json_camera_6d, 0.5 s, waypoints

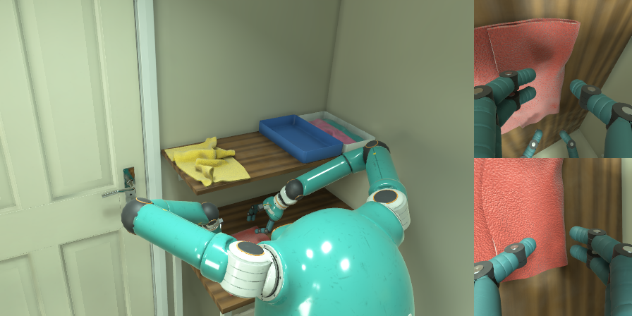R 69 252 1673, -58 60 55, -40 -80 45, 37, tips 0 -28 145, 12 26 146, -12 27 146. L -79 286 1597, 6 47 88, -39 -80 45, 38, tips 0 28 146, 12 -27 147, -12 -27 147. Base. Camera 1069, 4 -89 -46
{"right": {"position": [0.069, 0.252, 1.673], "rotation": [-0.711, -0.041, -0.702, -0.398, -0.800, 0.450], "gripper": 0.037, "thumb": [0.000, -0.028, 0.145], "index": [0.012, 0.026, 0.146], "middle": [-0.012, 0.027, 0.146]}, "left": {"position": [-0.079, 0.286, 1.597], "rotation": [-0.917, 0.374, -0.138, -0.394, -0.800, 0.453], "gripper": 0.038, "thumb": [0.000, 0.028, 0.146], "index": [0.012, -0.027, 0.147], "middle": [-0.012, -0.027, 0.147]}, "base": [0.000, 0.000, 0.000]}

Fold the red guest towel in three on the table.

{"right": {"position": [0.150, 0.322, 1.566], "rotation": [-0.874, 0.134, -0.467, -0.465, -0.512, 0.722], "gripper": 0.038, "thumb": [0.000, -0.028, 0.145], "index": [0.012, 0.027, 0.147], "middle": [-0.012, 0.027, 0.146]}, "left": {"position": [-0.024, 0.360, 1.482], "rotation": [-0.882, 0.235, -0.408, -0.469, -0.501, 0.727], "gripper": 0.038, "thumb": [0.000, 0.029, 0.145], "index": [0.012, -0.027, 0.147], "middle": [-0.012, -0.027, 0.147]}, "base": [0.000, 0.000, 0.000]}
